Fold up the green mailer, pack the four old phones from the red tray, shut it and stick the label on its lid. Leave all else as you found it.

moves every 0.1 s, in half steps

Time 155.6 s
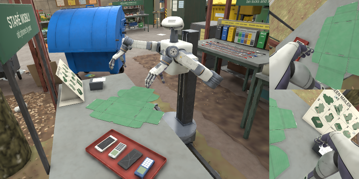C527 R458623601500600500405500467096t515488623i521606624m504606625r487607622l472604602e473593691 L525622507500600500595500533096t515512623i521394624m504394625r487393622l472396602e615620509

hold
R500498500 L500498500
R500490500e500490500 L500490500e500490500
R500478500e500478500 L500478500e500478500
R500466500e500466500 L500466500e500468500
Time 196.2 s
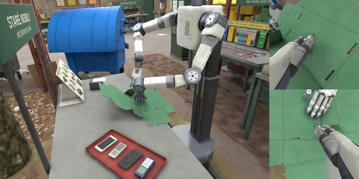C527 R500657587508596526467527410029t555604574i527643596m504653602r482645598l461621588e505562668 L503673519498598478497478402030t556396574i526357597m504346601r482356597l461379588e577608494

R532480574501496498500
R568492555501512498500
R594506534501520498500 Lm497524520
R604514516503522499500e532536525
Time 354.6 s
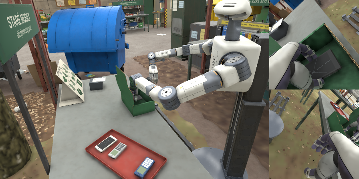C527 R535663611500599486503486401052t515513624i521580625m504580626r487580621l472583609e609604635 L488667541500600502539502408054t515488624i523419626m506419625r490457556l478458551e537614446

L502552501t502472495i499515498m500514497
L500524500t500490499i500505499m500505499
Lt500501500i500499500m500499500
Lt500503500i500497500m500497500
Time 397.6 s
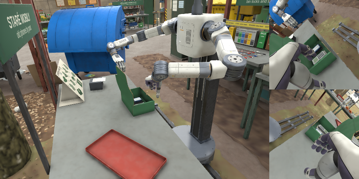C527 R463634615508599488558486420052t515513624i521580625m504580626r487580621l472583609e511575675 L523621480497599514522514403074t515498626i523407627m506410626r489461584l480465568e606576443

Lt500518497i498486498m498480499r495438549l493456547
Li499491498m499487499r499438526l491436528
Lr500467506
Lt500502500r501486498l499475494
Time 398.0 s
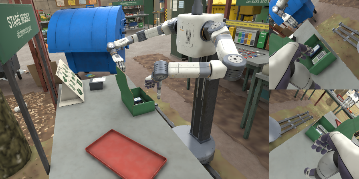C527 R463634615508599488558486420052t515513624i521580625m504580626r487580621l472583609e511575675 L522621480497599514522514403096t515512623i521394624m504394625r487399623l472403606e606576443

Lr500494499l500489495
hold
Lr500498499
Ll501500500
Ll501500500
hold
Ll500499500
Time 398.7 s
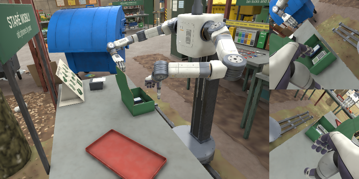C527 R463634615508599488558486420052t515513624i521580625m504580626r487580621l472583609e511575675 L523621480497599514522514403096t515512623i521394624m504394625r487394621l472396602e606576443

hold
hold
hold
hold
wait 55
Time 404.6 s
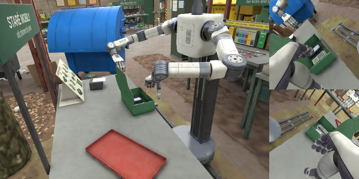C527 R463634615508599488558486420052t515513624i521580625m504580626r487580621l472583609e511575675 L523621480497599514522514403096t515512623i521394624m504394625r487393621l473397603e606576443

L489486509501486503500t500485501i500513501m500511500r500511500l500509504
L477472520505470504500t500483501i500514501m500512500r500512500l500510505
L471466522505464504500i500513500m500511500r500512500l500511505
L471466522504462506500t500488500i500511500m500512500r500512500l500512502
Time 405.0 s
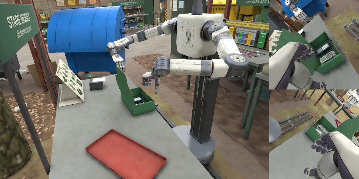C527 R463634615508599488558486420052t515513624i521580625m504580626r487580621l472583609e511575675 L518616483492599515541517410073t515496624i521410625m504406625r487406622l473409608e608575442

L471466522504462506500t500486500i500512500m500512500r500512500l500512501
L471468522504464506500t500486500i500512500m500512500r500512500l500512500
L471468522504464506500t500489500i500512500m500512500r500512500l500510500
L474468521504464506500t500491500i500512500m500512500r500512500l500505500
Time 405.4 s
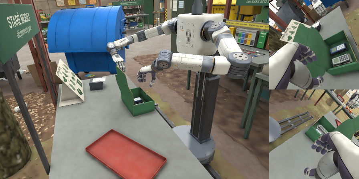C527 R463634615508599488558486420052t515513624i521580625m504580626r487580621l472583609e511575675 L512609487485598514560521423046t515482624i521423625m504420626r487420622l473423609e610573441

L474468521504462506500t500493500i500505500m500511500r500510500l500504500
L474468521504462506500t500498500i500504500m500506500r500505500l500503500
L473468523504464506500t500501500i500501500m500501500r500503500e495484496
L473470523507464504500t500495499i500506499m500502499l500502500
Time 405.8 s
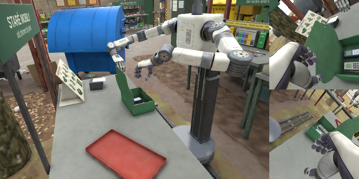C527 R463634615508599488558486420052t515513624i521580625m504580626r487580621l472583609e511575675 L506603491477597512578525442032t515477624i521430626m504430626r487429622l473428609e610571441

L473468523507464504500t500498500i500501500m500502500
L473468523504464506500t500493499i500504499m500503499
L471470524504462506500t500501500i500498500m500501500
L468470525505462504500
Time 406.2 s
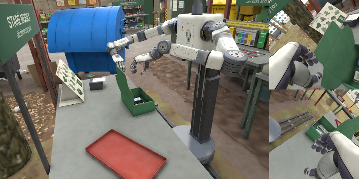C527 R463634615508599488558486420052t515513624i521580625m504580626r487580621l472583609e511575675 L500596496471595509589530466024t515472624i521434625m504432625r487430622l473428609e605570441

L466476525503462503500t500503501
L466480525501464503500m500499500
L464486526502462501500
L461490527503462499500
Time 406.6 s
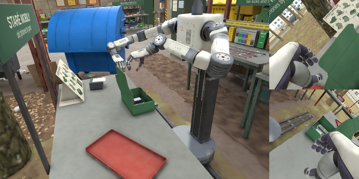C527 R463634615508599488558486420052t515513624i521580625m504580626r487580621l472583609e511575675 L493592501468595502594532492029t515475625i521431625m504431625r487430622l473428609e593574446

L459498528503462499500
L456502530501462496500e418506544
L456506530499464496500
L456508530499464496500
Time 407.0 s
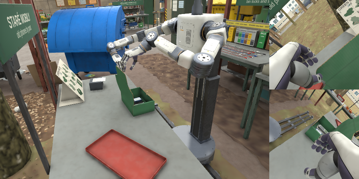C527 R463634615508599489558486420052t515513624i521580625m504580626r487580621l472583609e511575675 L482592508471596494593529521029t515475625i521431625m504431625r487430622l473428609e576576455

L461522527500466494500
L467536523500472494500
L481554513502484494500
L492568504503494492500
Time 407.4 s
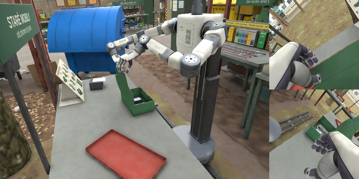C527 R463634615508599488558486420052t515513624i521580625m504580626r487580621l472583609e511575675 L477601511477597491589525537029t515475625i521431625m504431625r487430622l473428609e565579464

L499574497503498492500e509526505
L501570498502500494500e509522503
L500544500
L499516502501500498500
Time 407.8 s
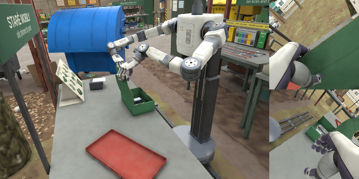C527 R463634614508599488558486420052t515513624i521580625m504580626r487580621l472583609e511575675 L477613511481598492590521538029t515475625i521431625m504431625r487430622l473428609e567584465

hold
L500498500t500494499i500504500m500504500r500505500l500505500
Lt500494499
Lt500495500m500504500r500505500l500505500
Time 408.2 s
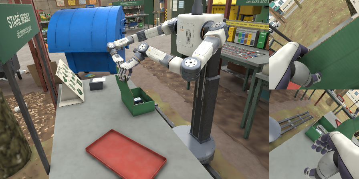C527 R463634615508599488558486420052t515513624i521580625m504580626r487580621l472583609e511575675 L477612511481598492590521538021t515471624i521435625m504434625r487435622l472433609e566584466

Lt500497500i500504500m500504500r500505500l500505500
Lt500498500m500504500r500505500l500505500
Lt500497500i500504500m500504500r500505500l500505500
Lt500497500i500504500m500504500r500505500l500505500
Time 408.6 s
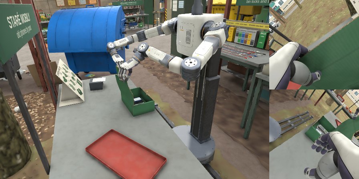C527 R463634615508599488558486420052t515513624i521580625m504580626r487580621l472583609e511575675 L477612511481598492590521538014t515468624i521439625m504439625r487440622l472439609e566584466

Lt500497500i500504500m500504500r500505500l500506500
Lt500496500i500504500m500505500r500505500l500506500
Li500504500m500505500r500506500l500506500
Lt499496500i500504500m500505500
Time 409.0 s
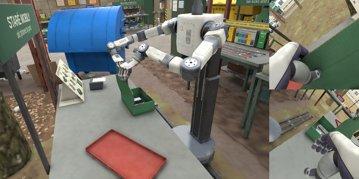C527 R463634615508599488558486420052t515513624i521580625m504580626r487580621l472583609e511575675 L477612511481598492590521538006t515465624i521443625m504444625r487447622l472445610e566584466

Lt499501500i500504500m500505500l501500500
Li500505500m500504500
Li500505500
Lt501485496i499505498m500502499r501503499l500502499
